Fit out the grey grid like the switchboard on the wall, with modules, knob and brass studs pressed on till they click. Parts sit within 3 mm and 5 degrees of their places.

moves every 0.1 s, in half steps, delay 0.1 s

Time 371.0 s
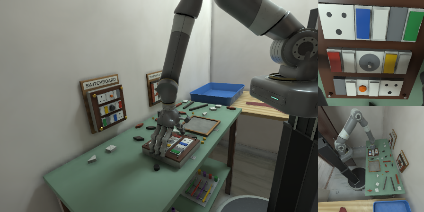C519 R508606422499600499439499421152t500388662i530609665m500609665r470609665e546445417

hold
R500494500t500501500
R500486500
R500472500
R500456500
R500452500e530468488
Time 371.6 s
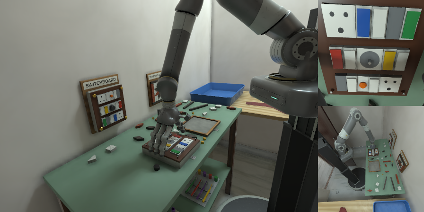C519 R508601422499600499439499421152t500388662i530610665m500610665r470610665e550441417

R502464499
R500480500
hold
hold
hold
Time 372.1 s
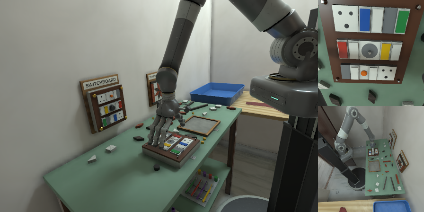C519 R508594422499600499439499421152t500388662i530610665m500610665r470610665e554437415

hold
R500494500
R500490500
R500486500
R500488500
R500494500
